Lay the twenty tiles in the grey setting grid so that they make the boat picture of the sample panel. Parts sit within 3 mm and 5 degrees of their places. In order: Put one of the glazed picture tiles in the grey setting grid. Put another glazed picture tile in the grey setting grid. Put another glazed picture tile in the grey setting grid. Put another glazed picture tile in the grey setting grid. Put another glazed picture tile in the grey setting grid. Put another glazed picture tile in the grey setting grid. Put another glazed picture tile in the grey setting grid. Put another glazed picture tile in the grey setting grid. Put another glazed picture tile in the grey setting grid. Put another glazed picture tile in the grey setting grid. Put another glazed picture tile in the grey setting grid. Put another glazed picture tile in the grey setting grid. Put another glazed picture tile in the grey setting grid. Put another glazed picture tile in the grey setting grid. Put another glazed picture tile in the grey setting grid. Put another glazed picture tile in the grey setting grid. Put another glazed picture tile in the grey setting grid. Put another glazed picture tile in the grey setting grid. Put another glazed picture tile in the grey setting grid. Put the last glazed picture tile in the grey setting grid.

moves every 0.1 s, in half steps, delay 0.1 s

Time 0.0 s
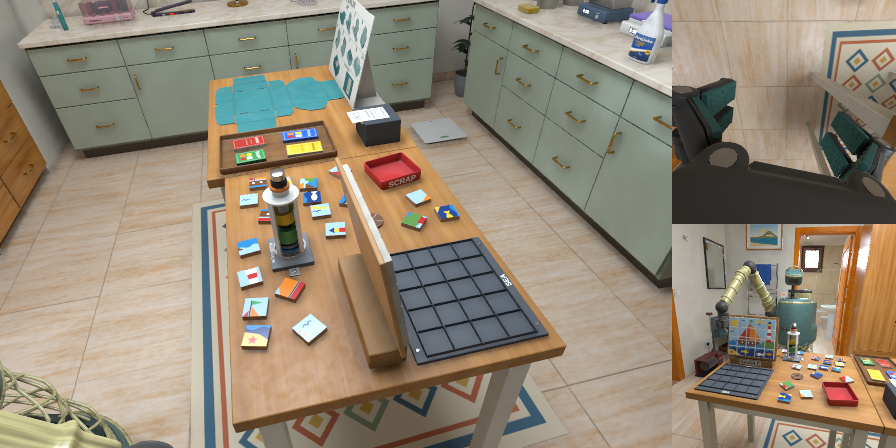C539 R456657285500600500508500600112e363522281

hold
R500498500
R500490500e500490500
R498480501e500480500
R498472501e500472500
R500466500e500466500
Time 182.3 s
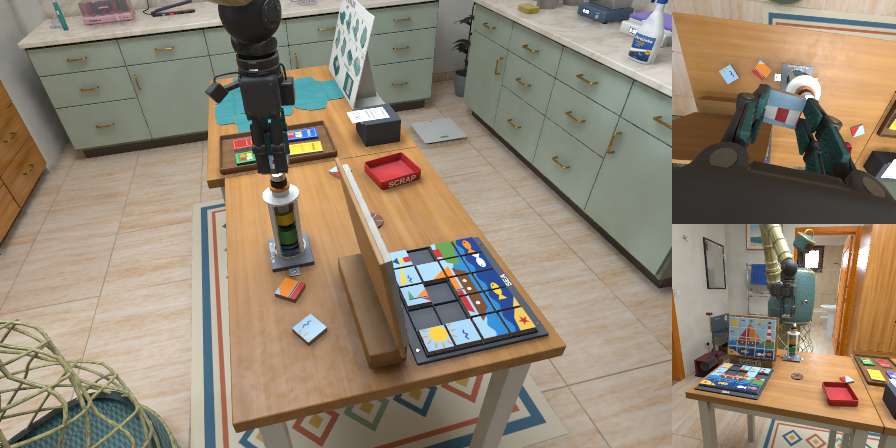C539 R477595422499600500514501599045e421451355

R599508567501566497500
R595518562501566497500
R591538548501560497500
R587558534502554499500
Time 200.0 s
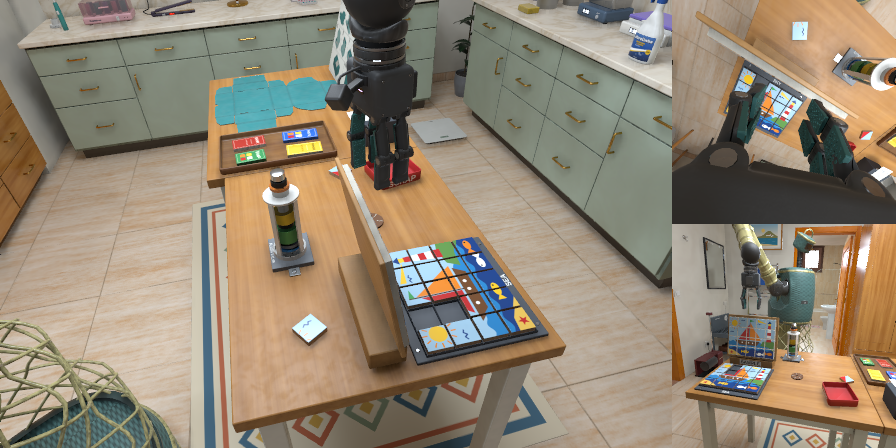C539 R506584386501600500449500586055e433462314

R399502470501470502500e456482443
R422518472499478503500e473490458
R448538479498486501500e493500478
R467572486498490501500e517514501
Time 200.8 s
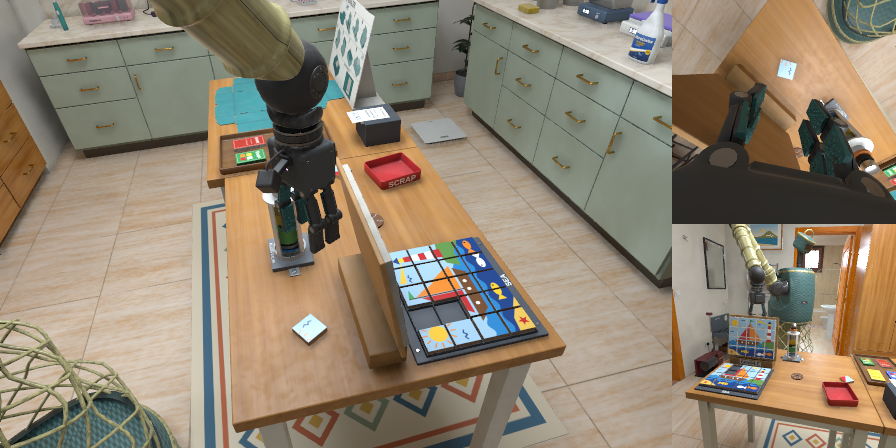C539 R485612378500600500432500573055e436465312

R481622489500496500500e559542554
R481622486500496500500e559546564
R483618485e557548573
R489600490502498499500e549544568
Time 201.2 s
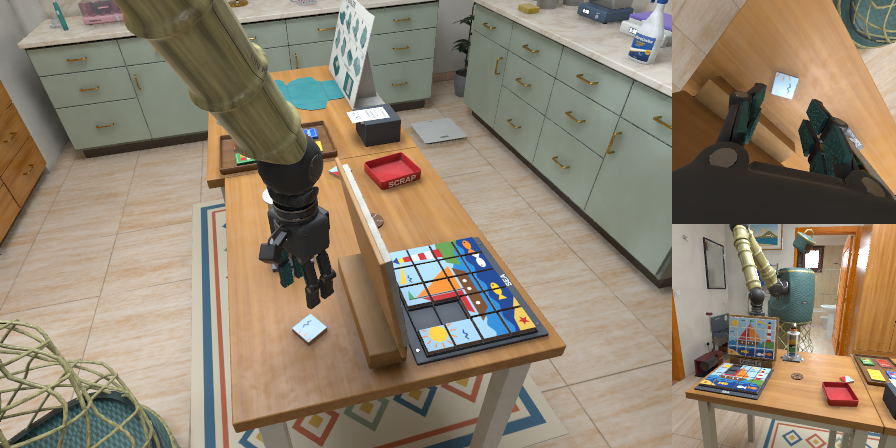C539 R481639375499600500430500572055e450475326

R492580495e539540560
R496554498e526530543
R497532499e515518526
R497514499e506508513
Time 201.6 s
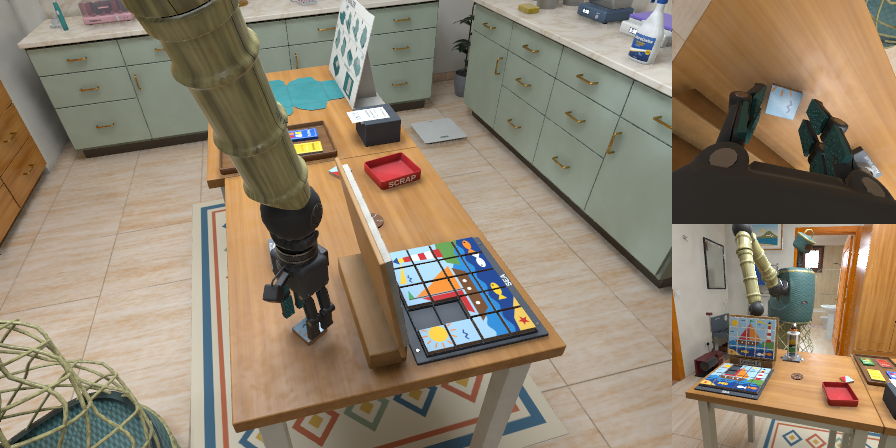C539 R480652374500600500430500571055e456482335

Re501502504
hold
hold
hold
R501506502
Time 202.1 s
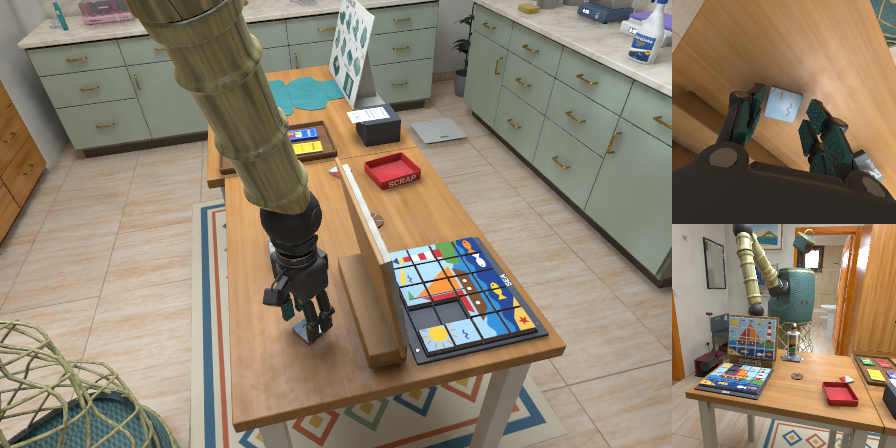C539 R480653374500600500430500571055e456483336

R503512501
R503518501
R501520502500498500500
R501514502
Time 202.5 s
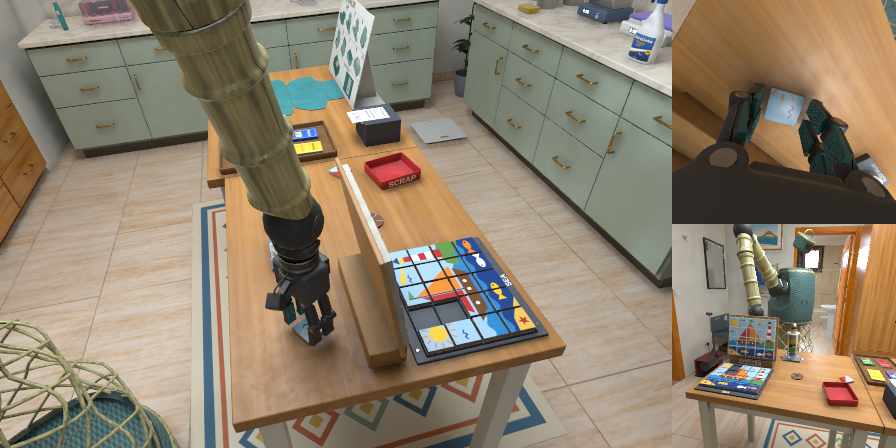C539 R481657374500600500429499571055e458485339

R500506500
hold
hold
R498500501499500498475
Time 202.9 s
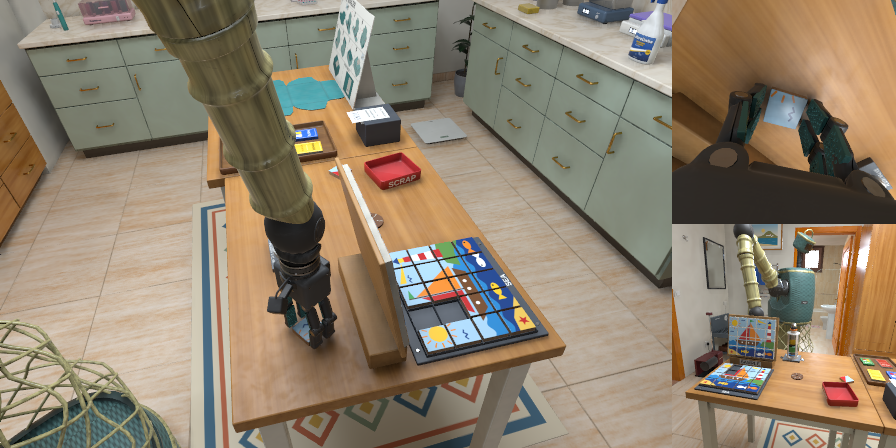C539 R481657374500600500429500571055e459486339

hold
hold
hold
hold
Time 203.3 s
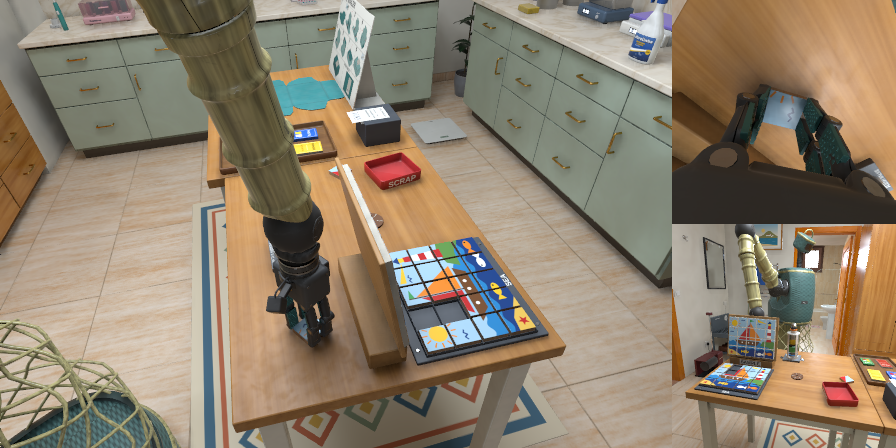C539 R481657374500600500429500571045e458486341

hold
hold
R500484500
R500466500e488482460
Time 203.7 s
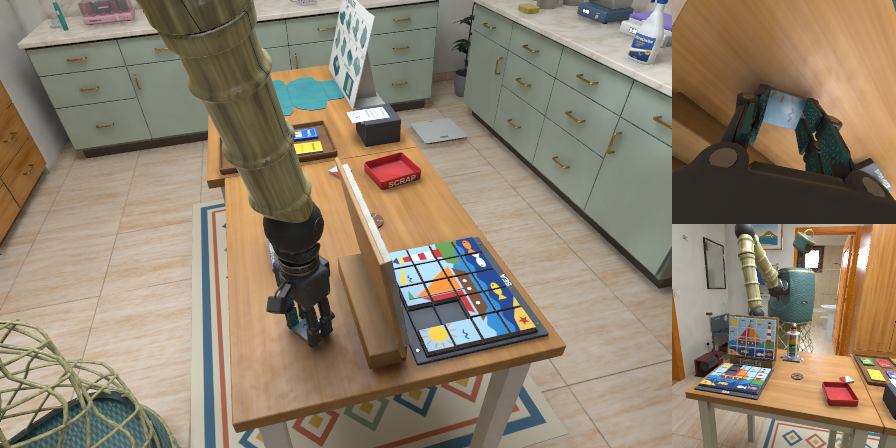C539 R481656374500600500429500570045e458485340

R500436500e476466437
R502410499e458452425
R507388500500496500500e445446409
R511378502498494501500
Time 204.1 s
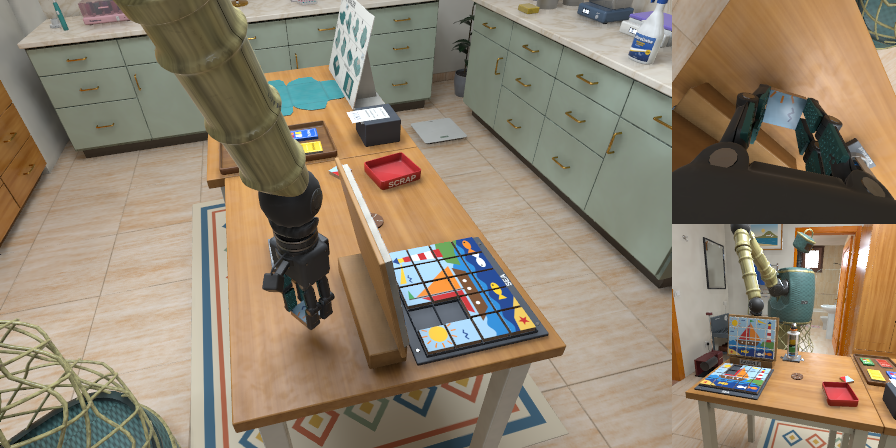C539 R482635374501600500428500569045e449475324

R517372503499494503500
R518372502499494503500e440464412
R518372502500492500500e443470423
R518374502500492500500e444472436
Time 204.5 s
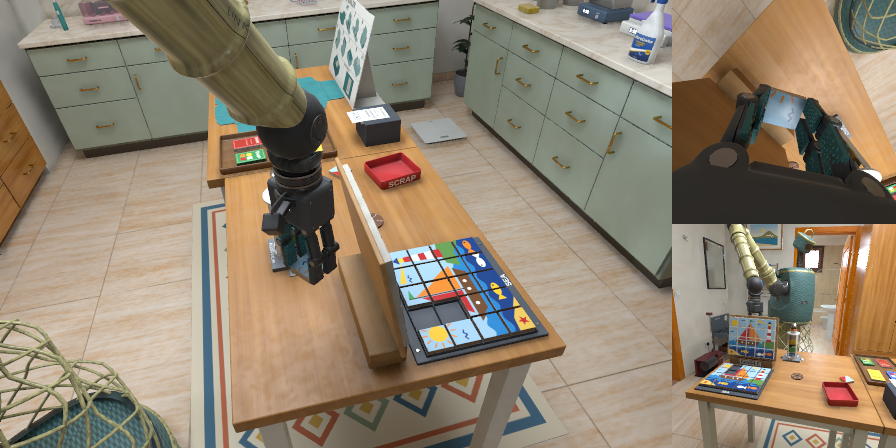C539 R486607374500600501425500566045e436466306

R516392502498492501500e450474461
R513412501498494501500e444452517
R514424503500494500500e433428570
R523428506500488500500e446442567
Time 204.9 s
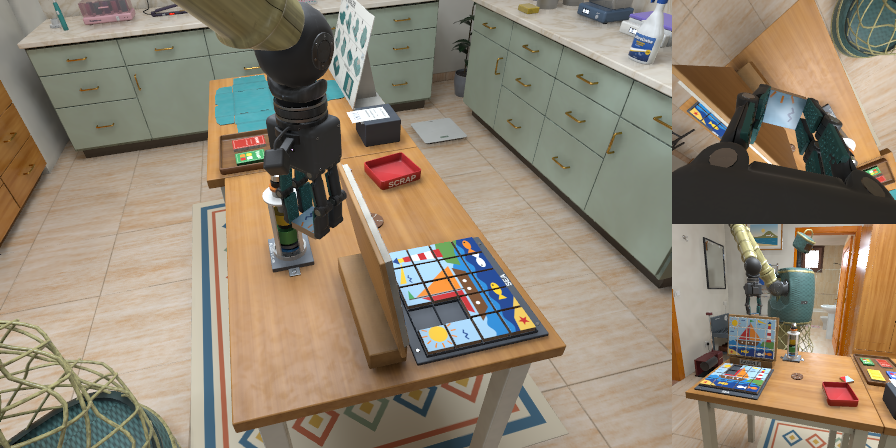C539 R489590374500600501422499562045e423456307

R537436505499478498500e473472539
R566460502500460500500e520512501
R595486503500442500500e562548474
R610502507500432500500e582572465
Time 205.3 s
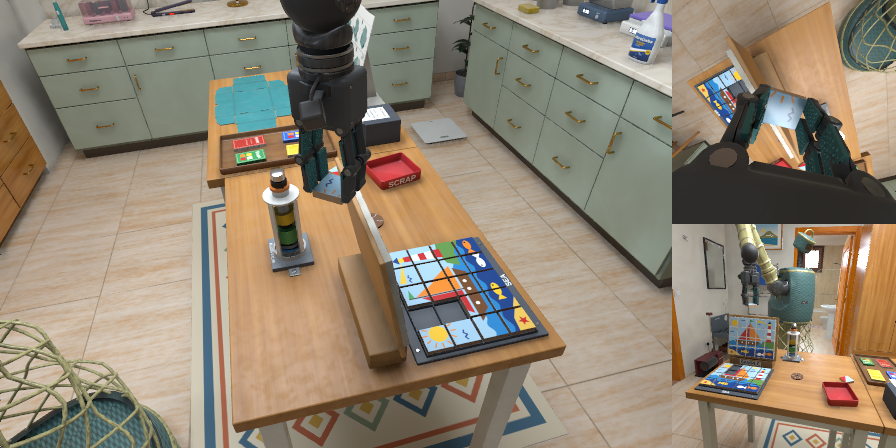C539 R502581375500600500407500537045e426457309

R611504509500430500500e583578470
R591516508501442497500e573570484
R570534505501456497500
R550566503501470497500
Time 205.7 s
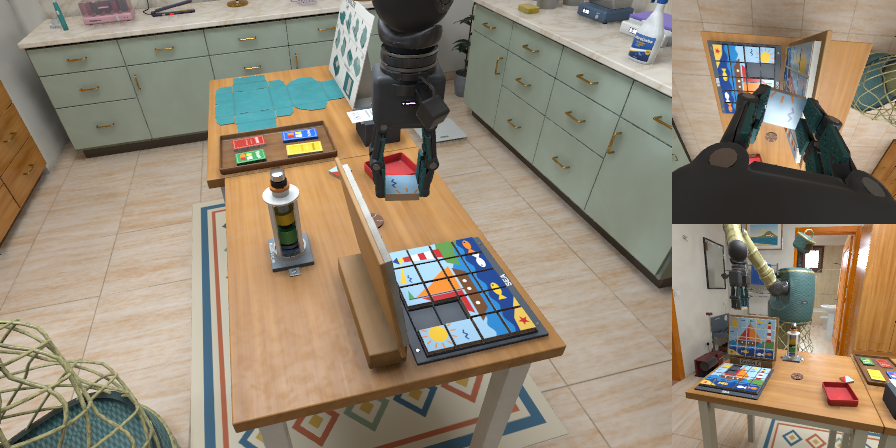C539 R523585376499600500400499494045e442473305

R534598504501482497500
R524620504501490497500e554556517
R518626502501492497500e555560519
R514630500502494499500e553564523
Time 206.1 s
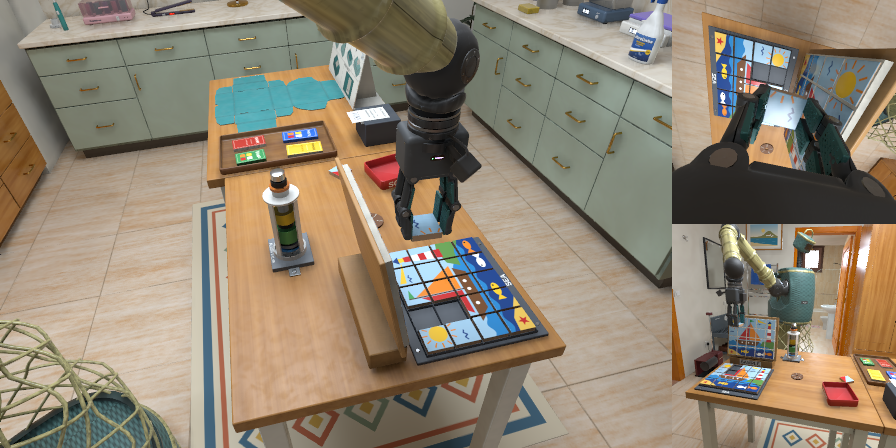C539 R530612377500600500402500483045e454485309

R513626501502494499500e551564527
R513626501e549568528
R514622503501496497500e547568532
R508608502e539560527
